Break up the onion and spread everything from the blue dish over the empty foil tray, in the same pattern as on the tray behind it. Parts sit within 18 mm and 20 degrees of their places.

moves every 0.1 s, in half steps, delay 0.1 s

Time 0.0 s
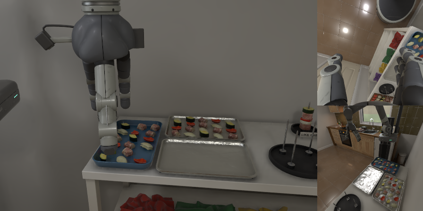C521 R479549358500600500485500599152t500408676i530590678m500590678r470590678e394453402

hold
B505500500
B518500500
B531500500
B536500501
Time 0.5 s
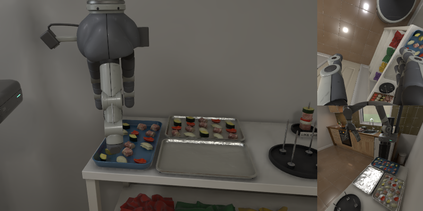C521 R485549359500600500484500599152t500408676i530590678m500590678r470590678e401453403

B531500501
B516500500
hold
hold
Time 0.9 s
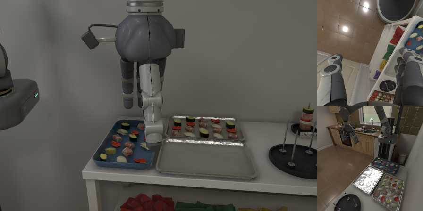C521 R494549361500600500484500599152t500408676i530590678m500590678r470590678e410454405

hold
hold
hold
hold
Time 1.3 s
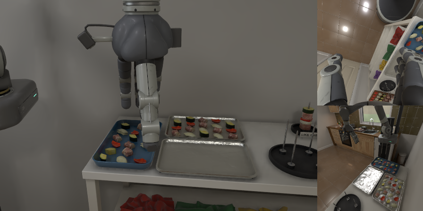C521 R494549361500600500484500599152t500408676i530590678m500590678r470590678e409453405

hold
hold
Ri500502499r500502499
Ri500509496r500509496
Ri500517491r500517491
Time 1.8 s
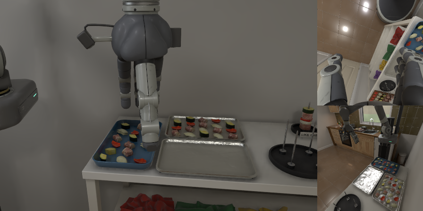C521 R494549361500600500484500599152t500408676i530591678m500590678r470591678e409453405

Ri500523488r500523488
Ri500520488r500520488
Ri500516489r500516489
Ri500506495r500506495
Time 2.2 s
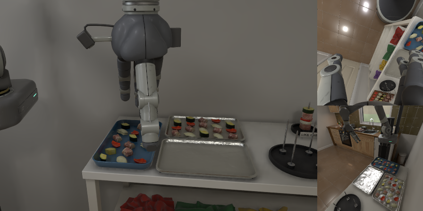C521 R494549361500600500484500599152t500407676i530616665m500590678r470616665e409453405

Ri500505496r500505496
Ri500505496r500505496
R498502508t500507500i500506495m500494500r500506495
R497508526500502500500t500512500m500488500
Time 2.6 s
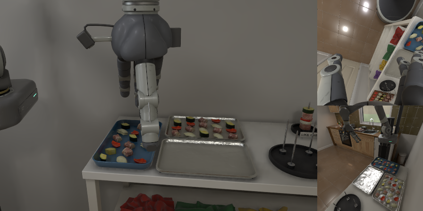C521 R494549361500600500484500599152t500408676i530621661m500590678r470621661e409453405

R494514554500504500500t500511500i500503497m500489500r500503497
R488524588500506500500t500510499m500490499
R485530609500508500500t500508499m500490499
R483532617500508500500t500507500m500489500
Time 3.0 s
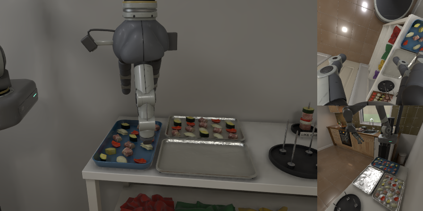C521 R492554376500600500488500599131t500421676i530624657m500575678r470624657e406449412

R486532617500508500500t500506500m500488500
R486532617500508500500t500507500m500488500
R486532617502508501500t500507500m500488500
R484532616502508501500t500508500m500488500
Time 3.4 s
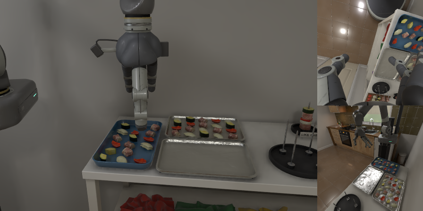C521 R489561402500600499495501600109t500429676i530624657m500561678r470624657e403446421

R484534616502508501500t500508499m500488500
R484534616502508501500t500509500m500488500
R484532616500508500500t500509500m500488500
R484532616501508498500t500510500m500495500
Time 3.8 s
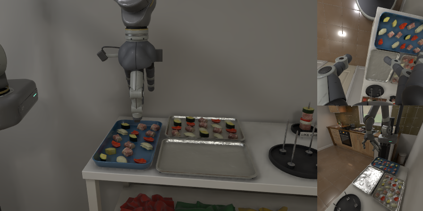C521 R486569427500600499501501600086t500437676i530624657m500547678r470624657e403446428

R485532614503508499500t500510500m500495500
R487532615502508501500t500510500
R487532615502508501500t500511500m500498500
R486532617501508498500t500501500m500498500
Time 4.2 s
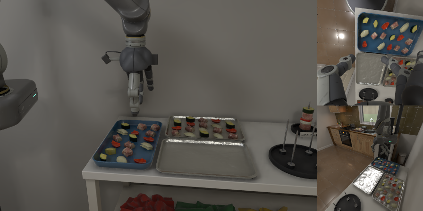C521 R483576453499600499508501600070t500448676i530624657m500541678r470624657e408447434

R485528602501508498500t500506499i500497503m500488498r500497503
R488520572t500505500i500501500m500499500r500501500
R495512541503502499500t500505500m500502500
R498504515t500504500i500501499r500501499
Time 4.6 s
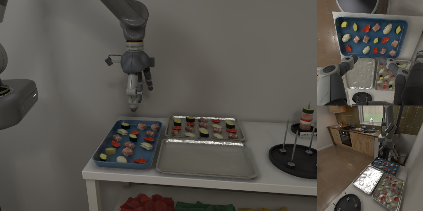C521 R480581473500600499513501599058t500454676i530624657m500536678r470624657e413449439

hold
hold
hold
R495512513500490500500t500507500m500494500
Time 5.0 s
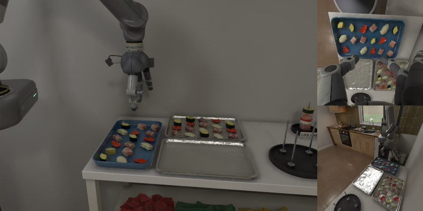C521 R480582474500600500513500599060t500457676i530623658m500540678r470623658e413449439

R486528529502480501500t500512500m500488500
R475548550504464500500t500512500
R468562567504452500500t500512500m500490500
R463568576504446500500t500503499i500501499m500496499r500501499
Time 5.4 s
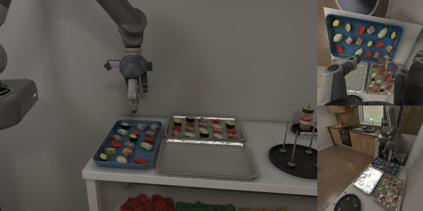C521 R476589482499600502492498600039t500467676i530623658m500530678r470623658e419453441

R462568577506446501500t500503500i500502498m500498500r500502498
R463568576506446501500t500502500i500501499m500498500r500501499
R466564571506448501500t500505499i500499500m500494499r500499500
R473548554506460501500t500501500i500502498m500499500r500502498
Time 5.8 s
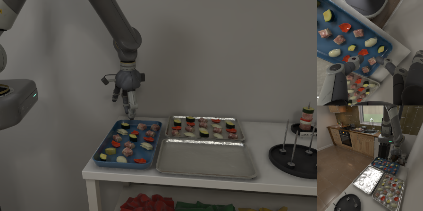C521 R468605499497600505452494588032t500471676i530622659m500526678r470622659e431461448

R484530532504476500500t500504499i500502498m500495499r500502498
R492512514t500500501i500503497m500502501r500503497
R498502503500498500500i500505496r500505496
hold
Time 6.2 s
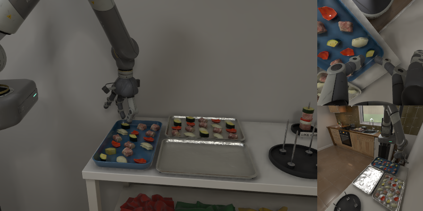C521 R465611506495600506439492579026t500474675i530619662m500523677r470619662e434464450

Ri500505496r500505496
Ri500504496r500504496
Ri500502498r500502498
R498506499
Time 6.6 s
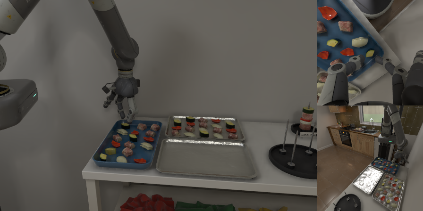C521 R465611506495600506439492579029t500473676i530624658m500525678r470624658e435464450

R498520496
R499528497
R500526500
R500522500
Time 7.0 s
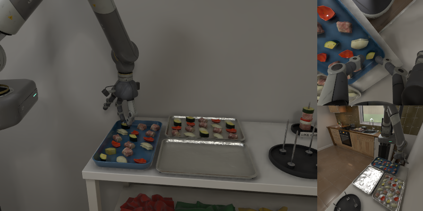C521 R465615505495600506439492579029t500473676i530624657m500525678r470624657e437467452

R501518498
R502512497
hold
hold
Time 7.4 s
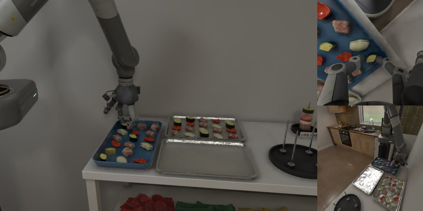C521 R465618505495600506439492579028t500473676i530624657m500525678r470624657e438468452

hold
Rt500505500m500496500
Rm500495500
Rt500506500
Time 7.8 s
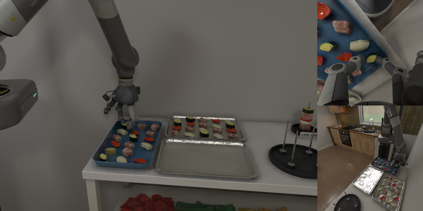C521 R465618505495600506439493579023t500476676i530624657m500522678r470624657e438468452

Rt500506500m500495500
Rt500503499i500498501m500496499r500498501
Ri500495505r500495505
Ri500493506m500496498r500493506
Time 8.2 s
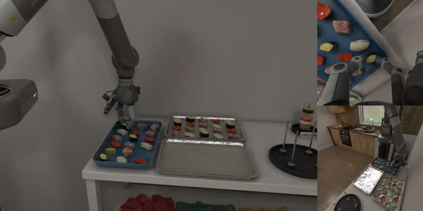C521 R465618505495600506439493579021t500478676i530622659m500521678r470622659e438468452

Ri500494505r500494505
hold
Rt500502499i500496503r500496503
hold
R500498500
R500490500
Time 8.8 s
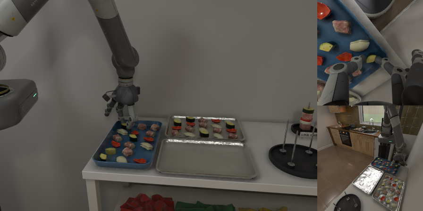C521 R465618505495600506439492579021t500477676i530615665m500521678r470615665e438468452

R500478500i500498501m500497499r500498501
R500466500
R502462497502502501500
R515470481502504501500
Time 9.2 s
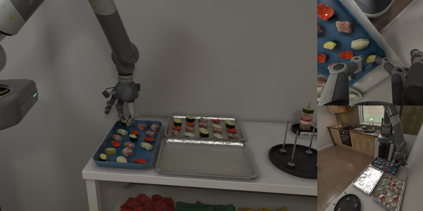C521 R465613505495600506439492579021t500477676i530612666m500521678r470612666e435465449

R534480462500508500500
R562484437500516500500
R582486414500522500500
R591492402500522500500
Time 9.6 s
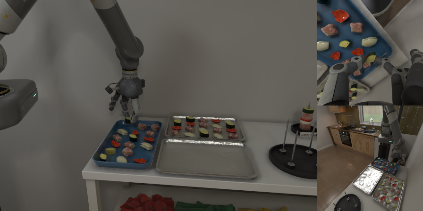C521 R475608494496600507447492584021t500477676i530612666m500521678r470612666e435464440

R591496402499522502500
R593500403499524502500
R593502403500524500500
R591506402499524497500
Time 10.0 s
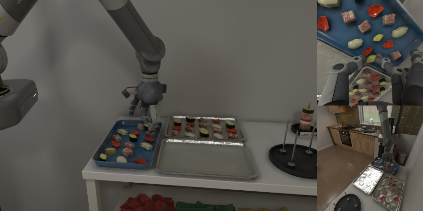C521 R496607472496600508463491592021t500477676i530612666m500521678r470612666e440469429

R585510408499522497500
R564514433500516500500
R540516459498510499500
R517522482
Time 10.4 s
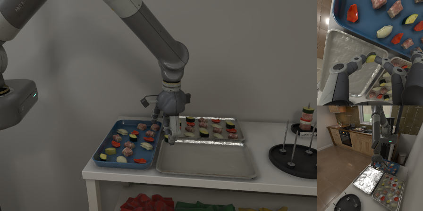C521 R512610455497600508476491597021t500477676i530612666m500521678r470612666e445475422

R504526498
R499528502
R500524500
R500516500
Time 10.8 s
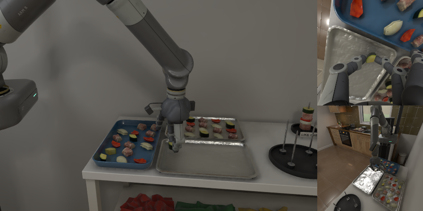C521 R513616453498600507477492597021t500477676i530612666m500521678r470612666e448479423

R499510502
R499506502
hold
hold
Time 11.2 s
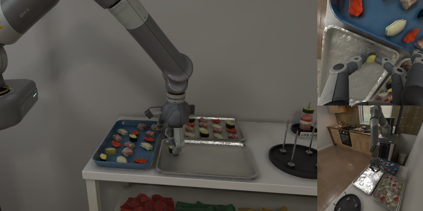C521 R513618453498600507477492597021t500477676i530612666m500521678r470612666e448479423

hold
R500498500t500501500m500498500
Rt500499500m500499500
Rt500498500m500502500
Rt500497500m500503500
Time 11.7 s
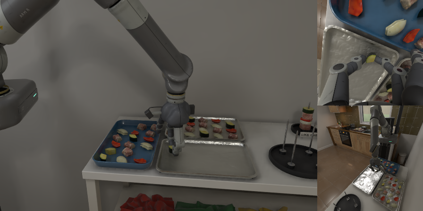C521 R513617453498600507477492597023t500476676i530612666m500522678r470612666e448479423

hold
Rt500498500i500502499m500501500r500502499
R500496500i500507495r500507495
R500488500i500509493r500509493
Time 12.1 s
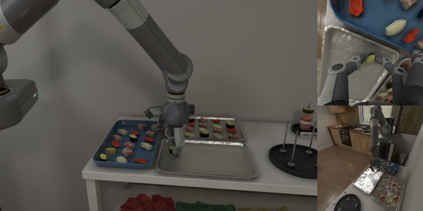C521 R513617453498600507477492597027t500474676i530615665m500524678r470615665e448479423

R498478499i500508493r500508493
R498468499i500506495r500506495
R499464502i500504497r500504497
R488470514500494500500
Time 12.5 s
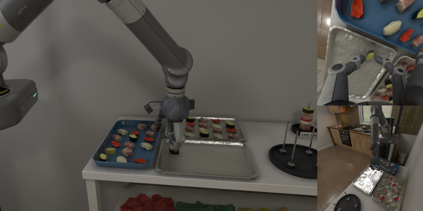C521 R513611454499600507477492597027t500474676i530624657m500524678r470624657e445475423

R471478527500486500500
R449484549500476500500
R429490567499468502500
R423500573497464501500
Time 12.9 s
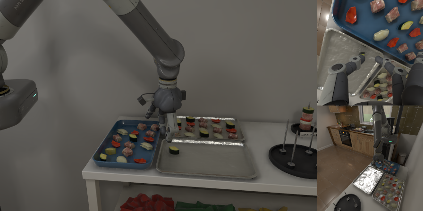C521 R502607464497600507461493592027t500474676i530625657m500524678r470625657e441470426

R428510572498466499500
R444518553500474500500
R466518531500484500500
R485510514
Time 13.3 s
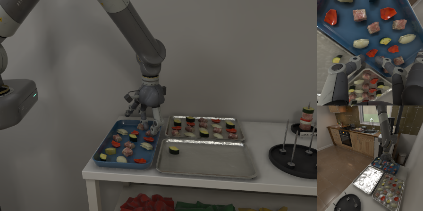C521 R490610476497600505443494582027t500474676i530625657m500524678r470625657e439468432

R496502502500498500500
R500500500
hold
R500502500t500496500m500504500
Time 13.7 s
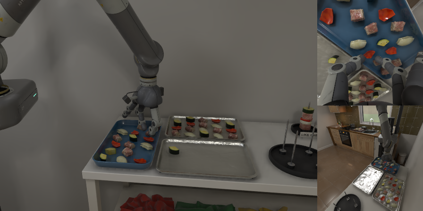C521 R489611476497600505442494581027t500474676i530625657m500524678r470625657e439468433

R500514500t500495500m500505500
R500526500
R500528500
R501526498
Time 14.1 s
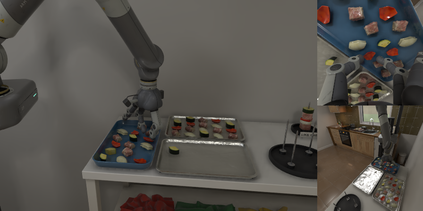C521 R489615476497600505442494581037t500469676i530625657m500529678r470625657e442470433

R501520498
R500514500
hold
hold
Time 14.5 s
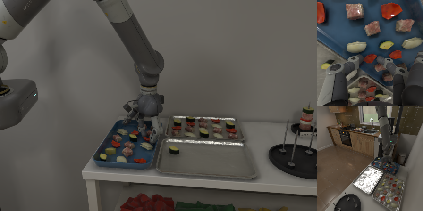C521 R490618476497600505442494581037t500469676i530625657m500529678r470625657e444472434

Rt500505500m500495500
hold
Rt500505500m500495500
Rt500505500m500494500
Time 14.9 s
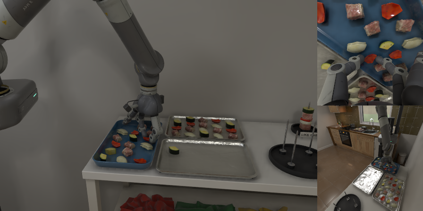C521 R490618476497600505442494581029t500473676i530625657m500525678r470625657e444472434

Rt500505500m500494500
Rt500505500m500494500
Rt500502500m500499500
Rt500503499i500499501m500495498r500499501
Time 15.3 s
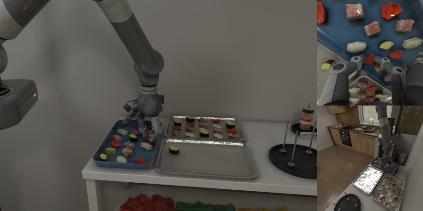C521 R490618476497600505442494581020t500477676i530625657m500520679r470625657e444472434

Ri500496503r500496503
Rt500504499i500495505m500494498r500495505
Ri500495504m500496499r500495504
Ri500493505r500493505
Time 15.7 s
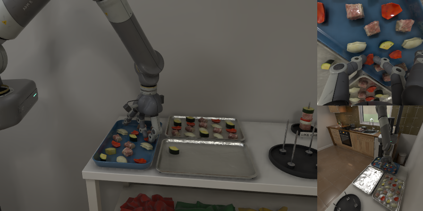C521 R490618476497600505442494581016t500479676i530620661m500518677r470620661e444472434

R500502500i500494505r500494505
R500500500i500494505r500494505
R500490500i500495503r500495503
R500480500i500499500m500497499r500499500
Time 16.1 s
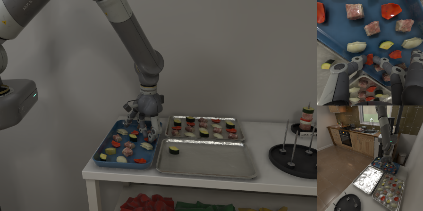C521 R490617476497600505442494581013t500480675i530613667m500516677r470613667e443472434

R500468500i500501499m500497500r500501499
R501462498499502502500t500501500i500499500m500498500r500499500
R508472493499506502500t500504500i500512490m500498501r500512490
Rm500498501
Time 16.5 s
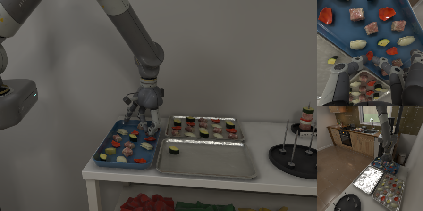C521 R490611476497600505444494583009t500482675i530613666m500514677r470613666e440468432

R504498498t500504501m500497501
Rt500504501m500496501
Rt500504500i500502499m500495500r500502499
R500502500t500499500m500502500
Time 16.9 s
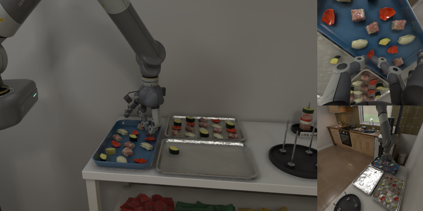C521 R491610475496600505444494583000t500486676i530625656m500510678r470625656e440468432

R501512503502512501500t500489500m500512500
R501524505505528503500t500485500m500517500
R502528504504526500500
R502526501503512499500
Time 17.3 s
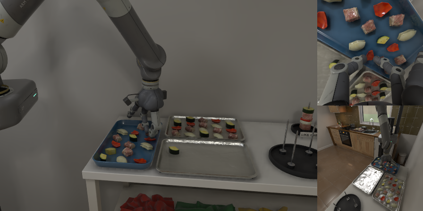C521 R491615476496600508457492590025t500475676i530625657m500523678r470625657e442470433

R499520502
R500516500500500500500
R501510498
hold
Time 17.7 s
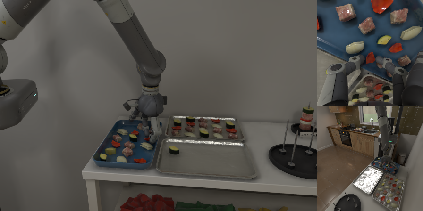C521 R491618476496600508458491590031t500472676i530625657m500526678r470625657e444473433

hold
Rt500505500m500495500
hold
Rm500495500
Rt500505500m500494500
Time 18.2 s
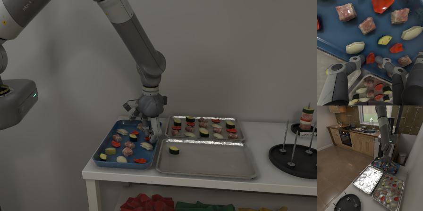C521 R491618476496600508458491590024t500476676i530625657m500522678r470625657e444473433

Rt500505500m500495500
Rt500505500m500494500
Rt500501499i500499501m500496498r500499501
Rt500501499i500496503m500496498r500496503
